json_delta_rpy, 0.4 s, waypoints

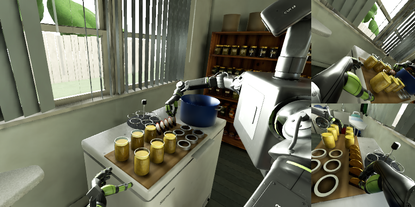R 387 -491 73, -22 34 -91, 83 55 0, 0, tips 15 40 124, 23 54 125, 6 54 125, -10 40 61, -21 40 56. L 516 129 72, -40 -89 -21, -91 41 0, 91, tips 15 6 125, 21 -100 125, 4 -100 125, -12 -100 122, -28 -100 105. Base. Camera 309 562 527, 18 -92 -34, -98 -20 4

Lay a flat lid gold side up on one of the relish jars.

{"right": {"position": {"x": 0.3, "y": -0.3, "z": 2.5}, "thumb": {"thumb_x": 1.2, "thumb_y": 11.4, "thumb_z": -4.2}, "index": {"index_x": -0.9, "index_y": -4.2, "index_z": -1.1}, "middle": {"middle_x": -0.6, "middle_y": -4.9, "middle_z": -2.7}, "ring": {"ring_x": 0.1, "ring_y": 1.0, "ring_z": -4.9}, "little": {"little_x": 0.1, "little_y": 0.5, "little_z": -3.6}}, "left": {"thumb": {"thumb_x": 0.1, "thumb_y": -0.5, "thumb_z": -0.4}, "index": {"index_x": 0.0, "index_y": -0.2, "index_z": -0.6}, "ring": {"ring_x": 0.0, "ring_y": 0.2, "ring_z": 0.0}, "little": {"little_x": 0.0, "little_y": -0.1, "little_z": 0.2}}, "base": {"forward": 0.0, "left": -0.1, "turn_left": 0.0}}
